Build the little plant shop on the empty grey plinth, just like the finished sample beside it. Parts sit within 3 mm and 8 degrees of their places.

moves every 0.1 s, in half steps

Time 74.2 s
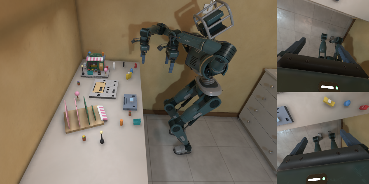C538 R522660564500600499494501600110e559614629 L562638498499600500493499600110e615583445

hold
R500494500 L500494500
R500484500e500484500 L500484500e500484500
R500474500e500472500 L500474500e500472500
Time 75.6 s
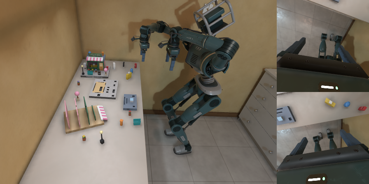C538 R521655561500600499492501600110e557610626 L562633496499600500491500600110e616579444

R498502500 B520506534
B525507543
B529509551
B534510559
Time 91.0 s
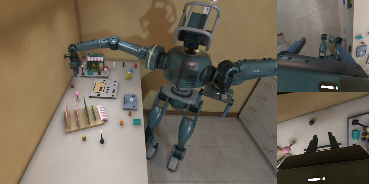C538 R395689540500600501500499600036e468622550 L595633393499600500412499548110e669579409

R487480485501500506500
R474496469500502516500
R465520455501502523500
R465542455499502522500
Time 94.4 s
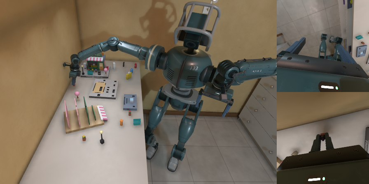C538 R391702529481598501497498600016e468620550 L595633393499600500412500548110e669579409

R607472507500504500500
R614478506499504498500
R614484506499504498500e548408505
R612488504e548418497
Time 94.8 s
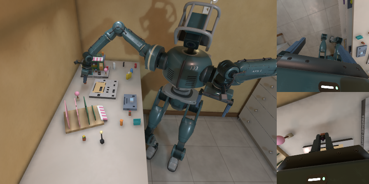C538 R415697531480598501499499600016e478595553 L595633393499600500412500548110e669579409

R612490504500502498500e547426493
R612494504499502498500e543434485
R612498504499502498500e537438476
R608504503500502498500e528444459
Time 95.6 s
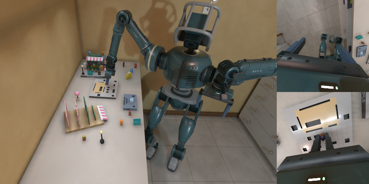C538 R455700532481598502502499600016e485573528 L596633393499600499412499548110e669579409

R508522500
hold
hold
hold
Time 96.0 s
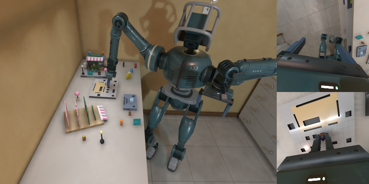C538 R457702532481598501502499600016e481575521 L595633393499600499412499548110e669579409

R498502500
R500506498500498500500
R501508496500494500500e489510477
R501508496
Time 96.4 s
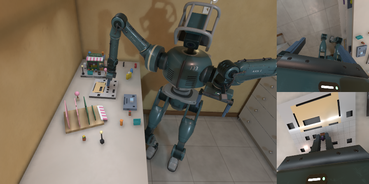C538 R457703531481598501500499600016e479576518 L595633393499600500412499548110e669579409

R500508498502498500500
R500506500
R500504500
R500506500
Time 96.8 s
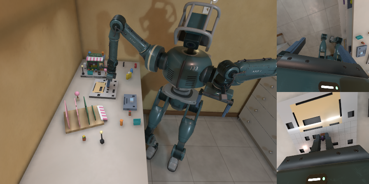C538 R457705531481598502499498600016e478578515 L595633393499600500412499548110e669579409

R500506500
R500510500
R500512502
R500510502
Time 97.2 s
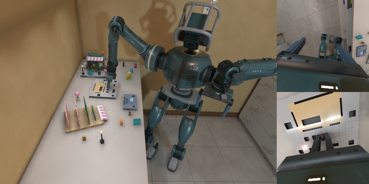C538 R457707531481598501499498600016e476580513 L595633393499600500412499548110e669579409

R500508502
R500508502
hold
hold
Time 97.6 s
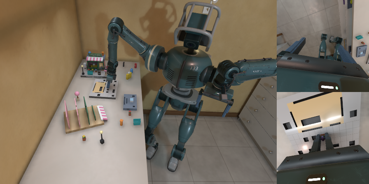C538 R457708531481598501499498600016e475581512 L596633393499600500412499548110e669579409

R500500500500500498513
hold
hold
hold
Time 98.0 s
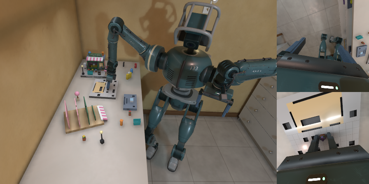C538 R457708531482598502499498600029e475581513 L595633393499600500412499548110e669579409

hold
hold
hold
R499478498
R497456493499498498500
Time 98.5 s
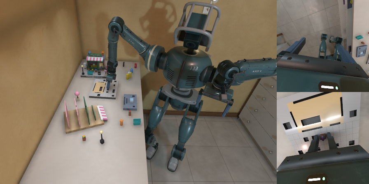C538 R457706531482598502499498600029e477579515 L595633393499600500412500548110e669579409

R494452492500498500525
R487466493500498500500e555486634
R484478490500498498500e544506626
R485480486500498498500e530510581
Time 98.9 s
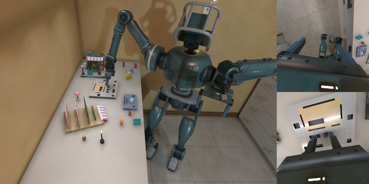C538 R454698529482598501497498600047e489574541 L595633393499600500412499548110e669579409

R487478487500498498500e520504538
R487478487500496498500
R486478489
R479476485500496498500
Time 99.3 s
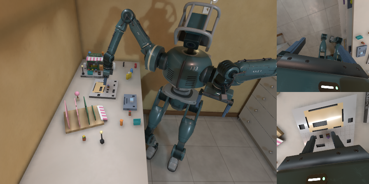C538 R451693527484599502495498600054e492575547 L595633393499600500412499548110e669579409

R457468465501492494500
R435464446502488492500
R421468434502486492500
R418478431500486490500e443550489
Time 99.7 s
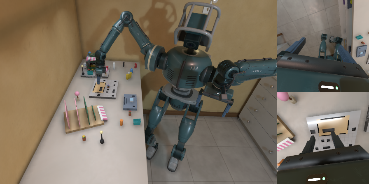C538 R439686516488599502488497599054e488581551 L595633393499600500412499548110e669579409

R418482431500486490500e437556479
R417486433502484492500e437562473
R415490433502484492500e436564458
R419496436500486492500e439566446
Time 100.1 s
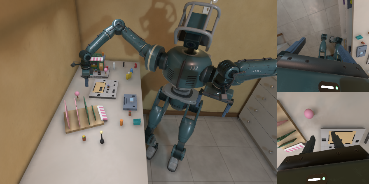C538 R421683502496600502476497597054e474594544 L595633393499600499412499548110e669579409

R431510445499488494500e448566449
R443520456499490496500
R460528470499494498500
R477534482500496500500
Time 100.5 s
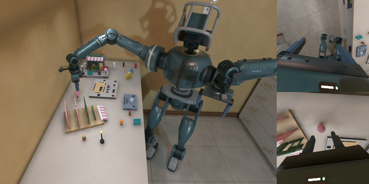C538 R409687492502600501469499595054e465606534 L595633393499600500412499548110e669579409

R490526491
R495510497
hold
hold
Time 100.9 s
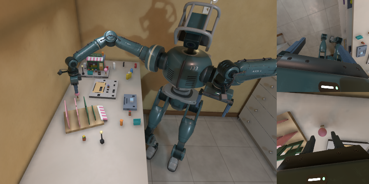C538 R407690491501600502468499595054e464608531 L595633393499600500412499548110e669579409

R499524498
R497548497500502500500
R498552501
R498538501
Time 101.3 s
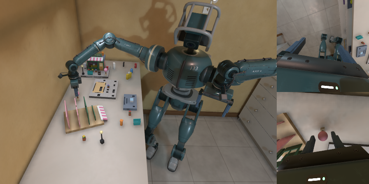C538 R407697491501600502469499595054e462611529 L595633393499600500412499548110e669579409

R500526500
R500516498
R500508500
R498502500
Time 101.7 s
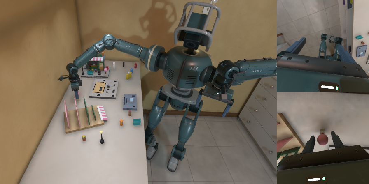C538 R407702491501600502469499595054e462613528 L595633393499600500412499548110e669579409

hold
R500500500500500500474
hold
R500500500
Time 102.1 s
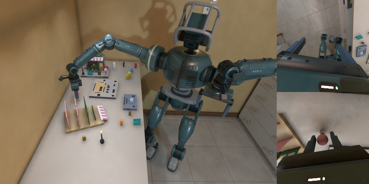C538 R407702491501600502469499595043e462613528 L595633393499600500412499548110e669579409

hold
hold
hold
hold
R500500500500500500495
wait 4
R500486500
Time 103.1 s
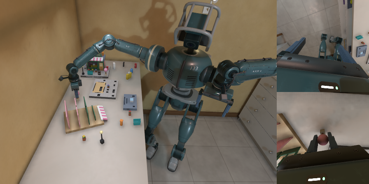C538 R407702491501600501469499595032e462613528 L595633393499600500412499548110e669579409

R500474500
R502472500
R502478500
R500488500
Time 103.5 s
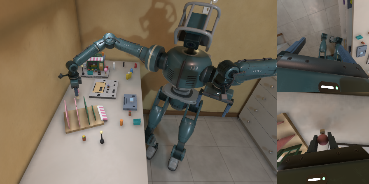C538 R407697491501600501469499595032e463611530 L595633393499600500412499548110e669579409

hold
hold
hold
B500502498
B501507496
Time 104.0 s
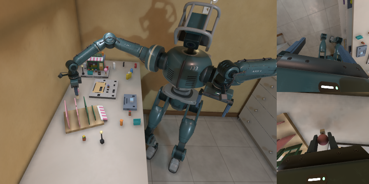C538 R407697491501600502469499595032e463611530 L595633393499600500412500548110e669579409

B503512493
B505516491
B506520488
B506524486
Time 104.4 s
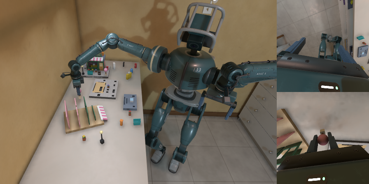C538 R411697491501600501471499596032e469611529 L597633389499600500413500550110e671579402

B507528484
B508531482
B509534481
B509536480
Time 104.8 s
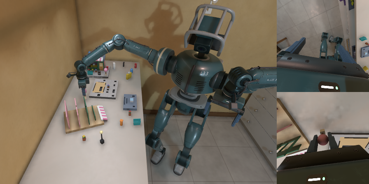C538 R420697491501600501476499597032e480611526 L601633380499600500416500554110e676579388

B510536479
B510537478
B510537478
B510537478
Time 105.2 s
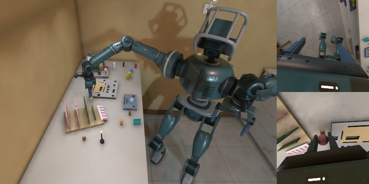C538 R432697491501600501482499598032e494611521 L605633368499600500420500559110e681579372

B510536479
B509535480
B509533481
B508529483
